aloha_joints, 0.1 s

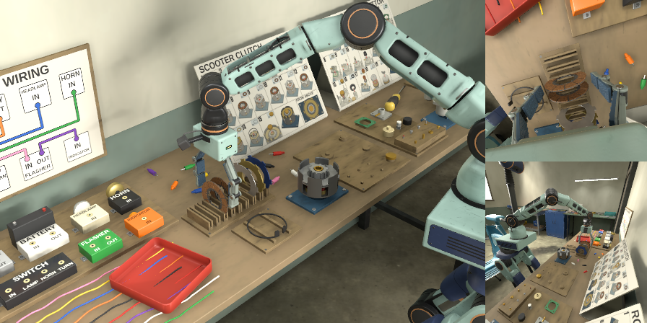R joints -4 55 36 72 -35 61 -37, 601 243 895, 3 -1 -100, 98 -18 3, 111. Torso joints 355. Base. Camera -227 1211 1778, 52 -67 -53, -80 -60 -2
[-0.064, 0.967, 0.623, 1.257, -0.602, 1.071, -0.639, 0.80, 0.355, 0.000, 0.000, 0.000]

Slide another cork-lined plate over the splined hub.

[-0.065, 0.972, 0.619, 1.268, -0.606, 1.055, -0.634, 0.80, 0.355, 0.000, 0.000, 0.000]
